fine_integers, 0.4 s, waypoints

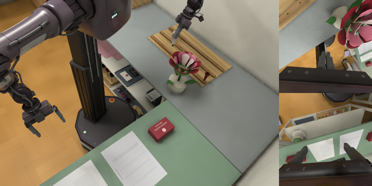R 69 -449 959, 42 0 -91, 42 89 19, 110. L 294 348 1059, -17 -35 -92, 53 -82 21, 2. Base. Camera 569 -635 1822, -25 54 -81, 85 52 8
6936,-44942,95893,6493,26378,1388,11000,29385,34764,105865,27206,7506,-3808,247,0,0,0

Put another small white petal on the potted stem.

6936,-44942,95893,6528,26359,1393,11000,33004,28772,109865,23861,14472,-2463,0,-23,0,1
